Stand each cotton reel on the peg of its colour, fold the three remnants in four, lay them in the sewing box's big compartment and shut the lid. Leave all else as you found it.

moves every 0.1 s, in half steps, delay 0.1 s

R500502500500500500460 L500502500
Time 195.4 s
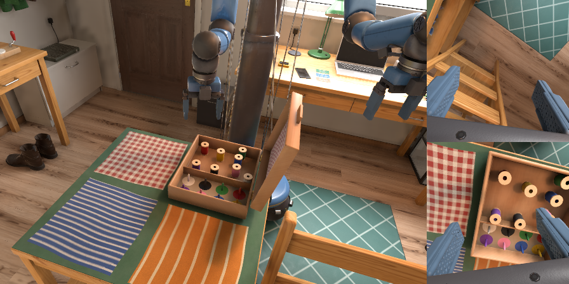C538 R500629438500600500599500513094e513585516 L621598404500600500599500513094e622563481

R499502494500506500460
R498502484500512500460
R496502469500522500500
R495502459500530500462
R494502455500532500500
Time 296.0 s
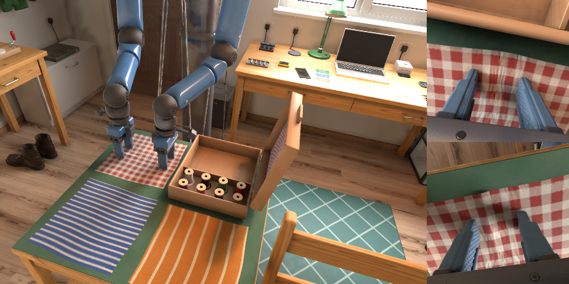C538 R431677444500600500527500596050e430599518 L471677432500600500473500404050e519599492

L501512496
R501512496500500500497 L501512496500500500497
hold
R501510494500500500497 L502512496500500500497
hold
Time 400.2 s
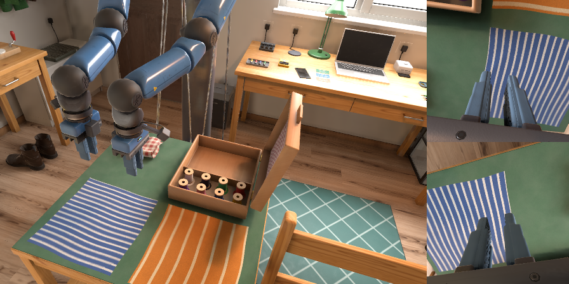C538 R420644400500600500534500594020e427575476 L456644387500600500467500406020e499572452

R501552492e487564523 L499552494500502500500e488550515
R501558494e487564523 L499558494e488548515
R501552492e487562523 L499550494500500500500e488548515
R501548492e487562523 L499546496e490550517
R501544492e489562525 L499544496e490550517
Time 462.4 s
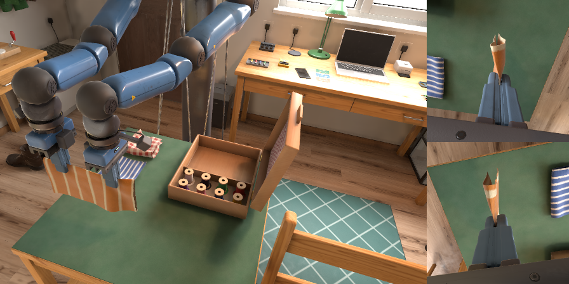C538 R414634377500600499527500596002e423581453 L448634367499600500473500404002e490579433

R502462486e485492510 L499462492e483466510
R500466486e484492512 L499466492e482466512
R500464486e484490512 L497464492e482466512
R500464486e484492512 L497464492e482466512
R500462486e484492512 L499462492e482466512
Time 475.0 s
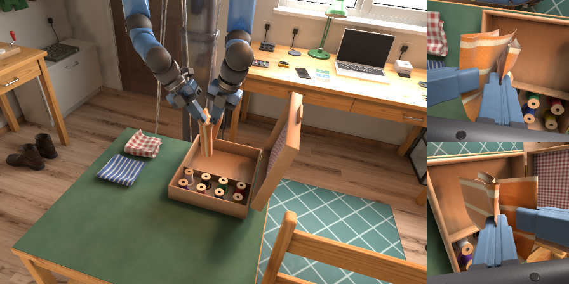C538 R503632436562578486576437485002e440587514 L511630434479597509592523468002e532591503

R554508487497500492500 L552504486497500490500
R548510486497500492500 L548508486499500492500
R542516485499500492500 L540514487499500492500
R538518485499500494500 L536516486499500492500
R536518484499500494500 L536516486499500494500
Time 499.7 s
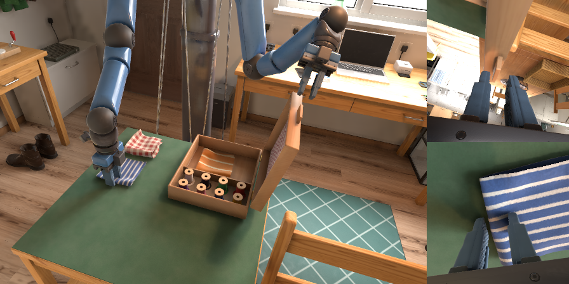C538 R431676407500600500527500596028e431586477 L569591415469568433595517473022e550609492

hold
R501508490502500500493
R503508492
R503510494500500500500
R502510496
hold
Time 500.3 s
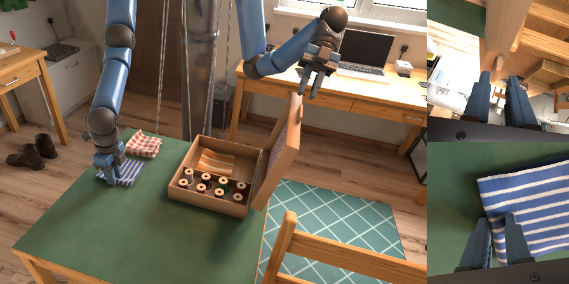C538 R431676408500600500527500596021e432587477 L569591415469568433595517473022e550609492

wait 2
R501510490500500500491
R503510492
R502510496
R502512496
hold
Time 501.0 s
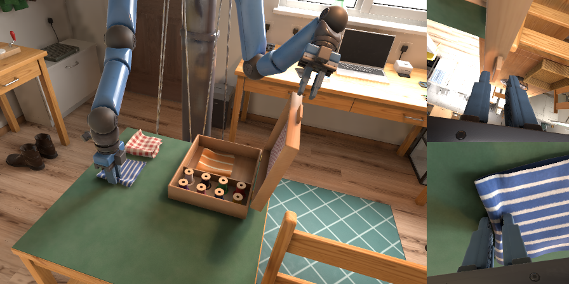C538 R432676408500600500527500596012e432588479 L569591415469568433595517473022e550609492

R501512494
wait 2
R503512494502500500497
R502512498
R502510500
R502512500
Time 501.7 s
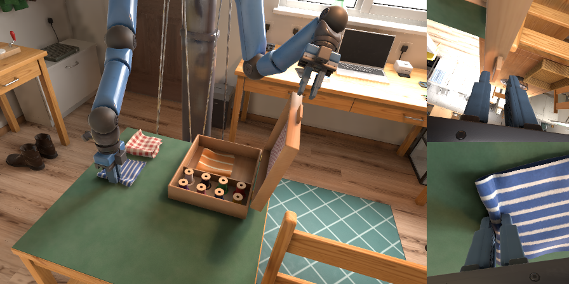C538 R432676409500600500527500596012e432589479 L569591415469568433595517473022e550609492

R502512498
hold
R502512496502500500497
R503512494502500500506
hold
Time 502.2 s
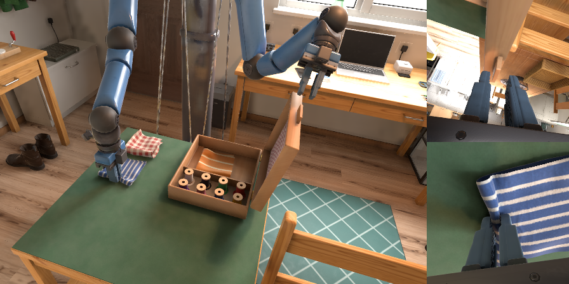C538 R432676410500600500527500596011e432590481 L569591415469568433595517473022e550609492

R501512494
hold
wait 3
R502498496500500500504
R502488500
R502474502
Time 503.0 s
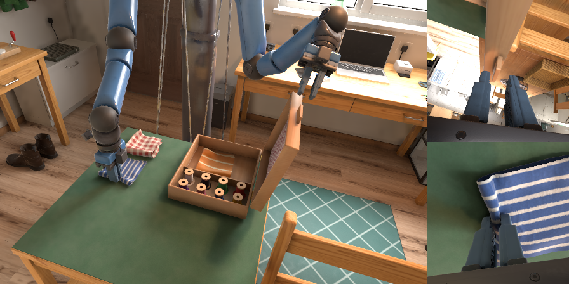C538 R432676410500600500527500596011e432590482 L569591415469568433595517473022e550609492

R504464502
R504462502502502500500
R504462502
R504462502
R504462502498500500500
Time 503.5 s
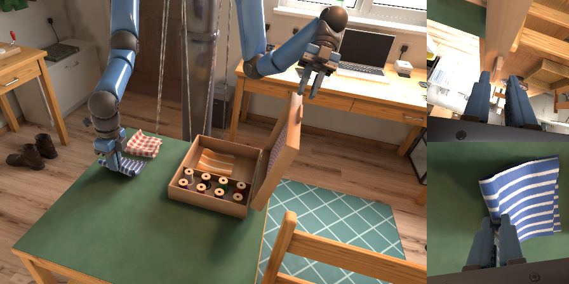C538 R433666412500600500528500596011e432595488 L569591415469568433595517473022e550609492

R505462505496502501500
R507462507
R507462505498502502500
R505464505496502501500
R505464505496502501500
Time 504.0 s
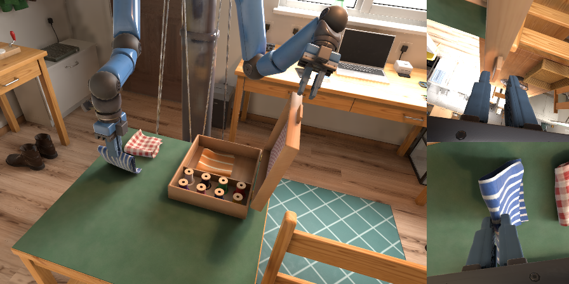C538 R434653415499600497529503596011e432599493 L569591415469568433595517473022e550609492

R507466505496504499500
R511472505498510498500
R516478504498514498500
R520484503496516498500
R522488503497518496500
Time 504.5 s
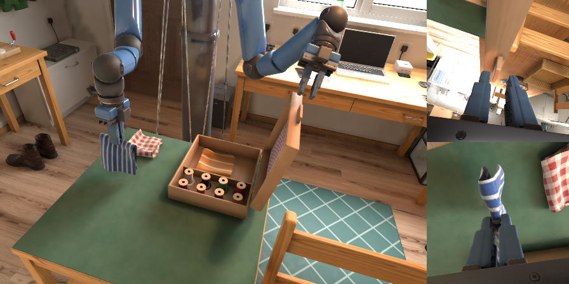C538 R436643417499600493534507594011e433601496 L569591415469568433595517473022e550609492

R522488503497520494500
R520488503499520496500
R520488505499520496500
R520488503497520496500
R522488503497520494500
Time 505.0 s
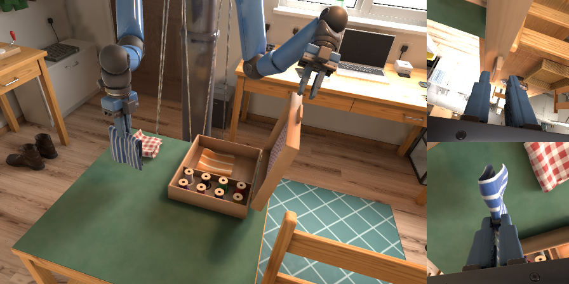C538 R442638420502599490553508584011e434602499 L569591415469568433595517473022e550609492

R522488503499520494500
R520488503499520496500
R520488503497518496500
R518490502497516496500
R514494500498512498500
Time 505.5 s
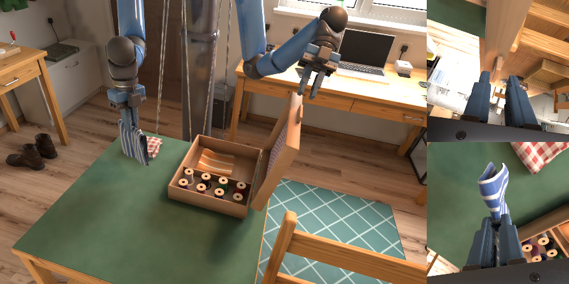C538 R447633422505599486568507573011e436603501 L569591415469568433595517473022e550609492

hold
R502504496
hold
hold
hold
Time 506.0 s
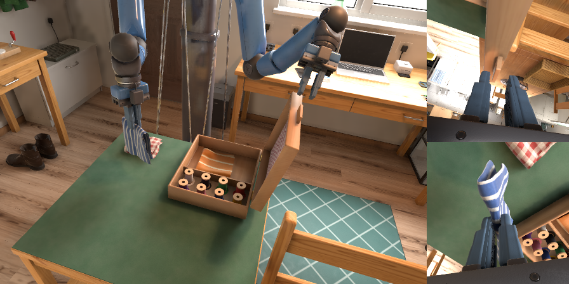C538 R449632423505599484572507569011e436603502 L569591415469568433595517473022e550609492

hold
hold
hold
hold
hold
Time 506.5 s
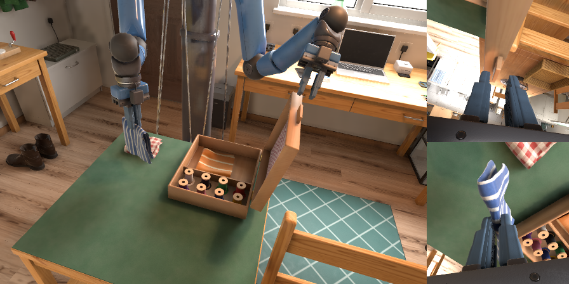C538 R449632423505599484572507569011e436603502 L569591415469568433595517473022e550609492

hold
hold
hold
hold
hold
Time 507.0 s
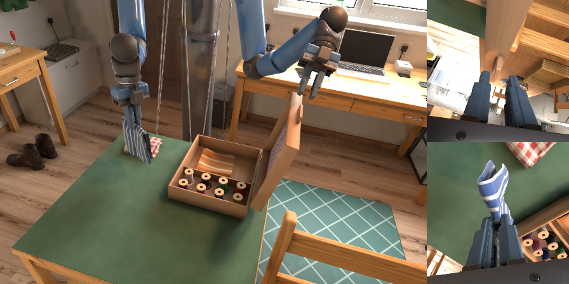C538 R449632423505599484572507569011e436603502 L569591415469568433595517473022e550609492

hold
hold
hold
hold
R508502499500506498500
R516502502502512496500
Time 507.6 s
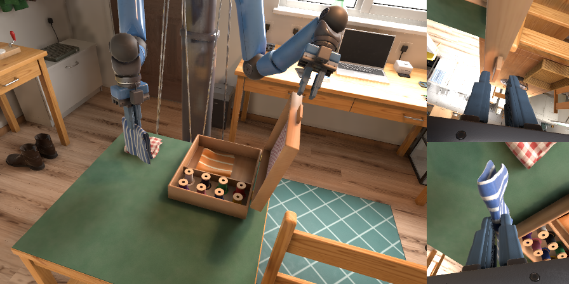C538 R449632423505599484572507569011e436603502 L569591415469568433595517473022e550609492

R524502505503514494500
R529500508505516493500
R531500510505518493500
R529500508503520492500
R529502508505520493500
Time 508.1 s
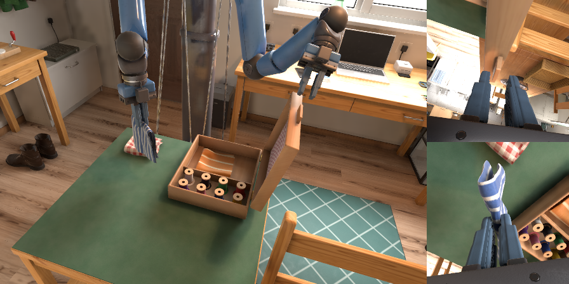C538 R455631425508599486581501558011e438603502 L569591415469568433595517473022e550609492

R529500508505520493500
R531500508503518492500
R531500510505518493500
R531500508505520495500
R529500508503520494500
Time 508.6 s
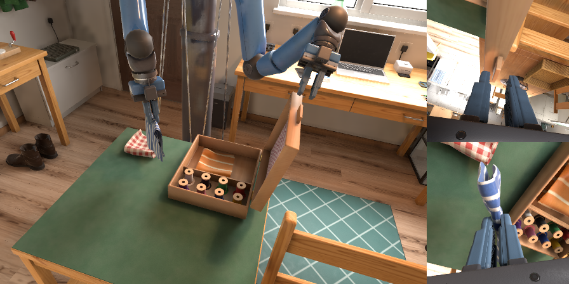C538 R463630429513598488591493542011e439604504 L569591415469568433595517473022e550609492

R531500508503518492500
R531500508505518493500
R529500508505518493500
R529500508503520492500
R531500508503520492500
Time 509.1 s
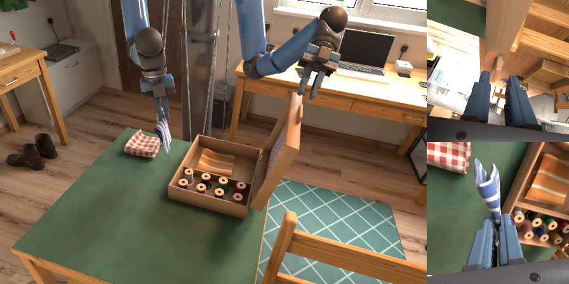C538 R470629432516598489596487526010e441604505 L569591415469568433595517473022e550609492

R531500508505518493500
R531500508505518493500
R531500508505520493500
R531502506505520493504
R532502504503520492500
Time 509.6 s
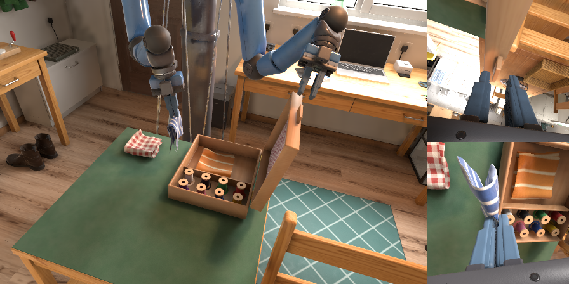C538 R479628436521597488598479504005e443605507 L569591415469568433595517473022e550609492

R536504503503516492500
R540506499505512493500
R543506493505510493500
R546508490503508492504
R548510488503508492500
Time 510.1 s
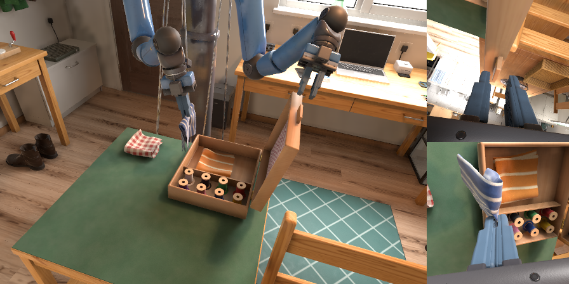C538 R489628437526596489596472489004e445604506 L569591415469568433595517473022e550609492

R548510488503508492500
R548510488503508492500
R548508488503508492500
R548508488505508493500
R546512490505508493500
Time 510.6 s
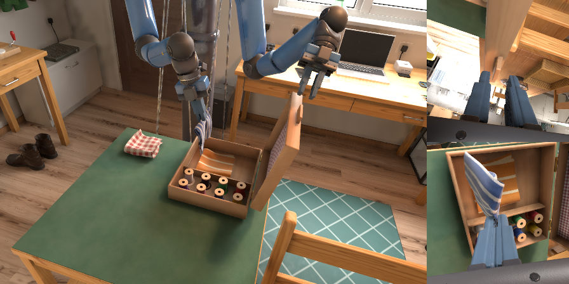C538 R500629435532594489593467482003e450602504 L569591415469568433595517473022e550609492

R544514487503508492500
R544518487501506494500
R540524487501504496500
R538530485501502496500
R538532487499500496500
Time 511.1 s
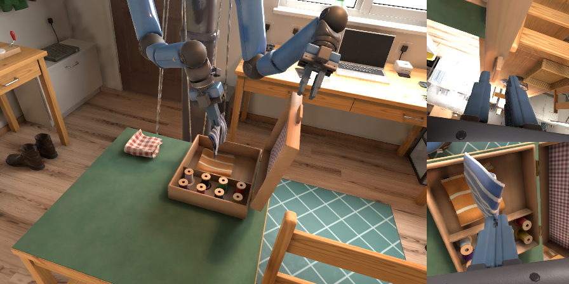C538 R513633433537592490589462475003e454599501 L569591415469568433595517473022e550609492

R536532486499500496500
R528528485
R522522489
R513514494
hold
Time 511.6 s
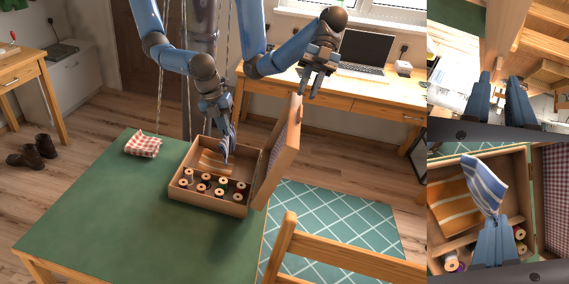C538 R521639431539591489588460475003e457597499 L569591415469568433595517473022e550609492

hold
hold
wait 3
R501494492
R499480492498500502500
R495468491497502506500
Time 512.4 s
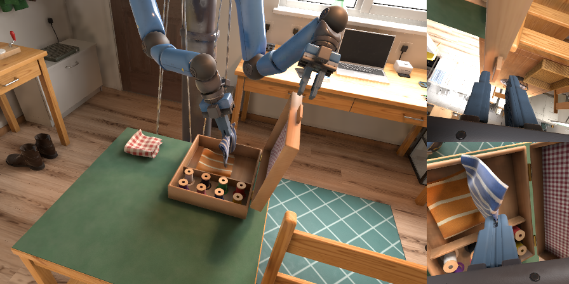C538 R521639431539591489588459475003e457597499 L569591415469568433595517473022e550609492

R493462493499502506500
R493456491499500506500
R491458491497500506500
R487464492497500506500
R481472492499498508500
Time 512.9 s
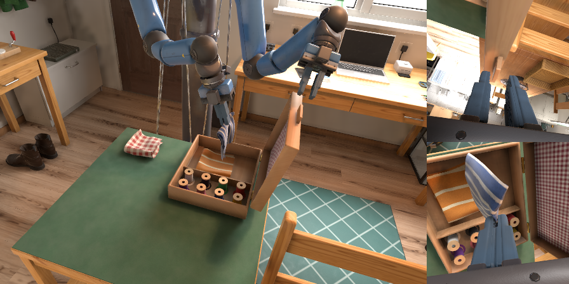C538 R519627430535593486589463475003e458596498 L569591415469568433595517473022e550609492

R471482490497492510500
R463492491493484511500
R457500492493480511500
R455502490493480511500
R455504490493480511500
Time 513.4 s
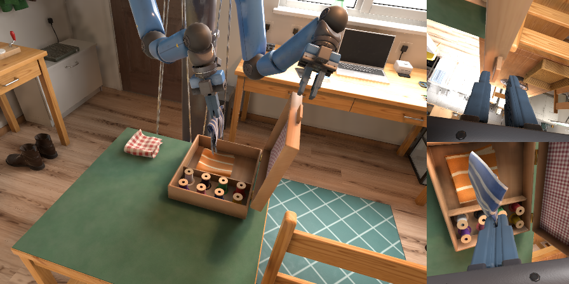C538 R509621429528595484594470486003e457596497 L569591415469568433595517473022e550609492

R455504490493482511500
R455504492493482511500
R455504492493482511500
R455502490493482511500
R457502490493482511500
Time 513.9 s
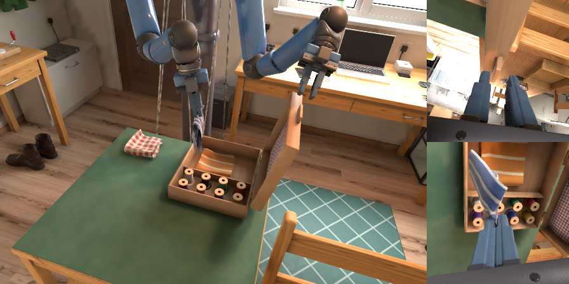C538 R497621428522596482598479504003e452599499 L569591415469568433595517473022e550609492

R457504490493482511500
R459504489495482511500
R465504488497480510500
R471506486499478508500
R478506483499478508500
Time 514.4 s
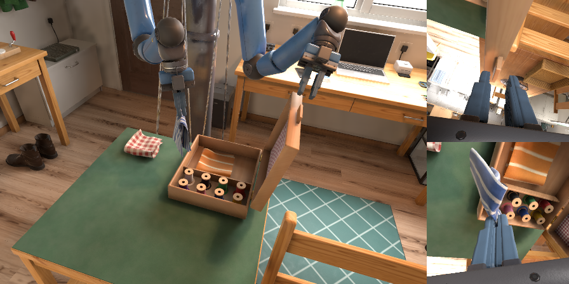C538 R483621426516596479596490525003e448600500 L569591415469568433595517473022e550609492

R482508482501480508500
R484508482501480508500
R484506482501478506500
R482508484501478506500
R482508482501478508500
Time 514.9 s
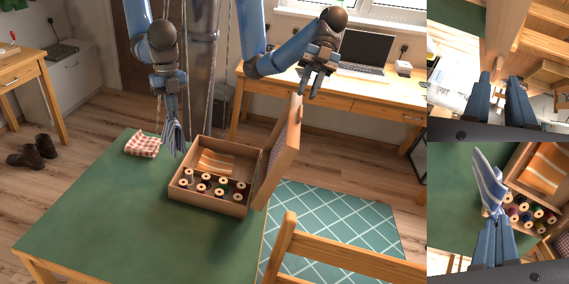C538 R478622423513597481590496543003e447599497 L569591415469568433595517473022e550609492

R482508482501478508500
R482508482501480506500
R484508482501480506500
R484508482501478508500
R482506482501478508500
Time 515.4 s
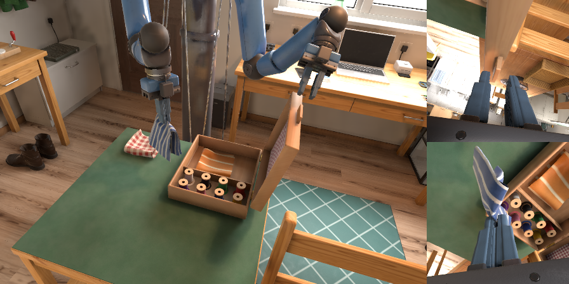C538 R473623419510598485580501561003e446597493 L569591415469568433595517473022e550609492

R482506482501478506500
R482508482501478506500
R484508482501478508500
R484508480501480508500
R482508480501480508500
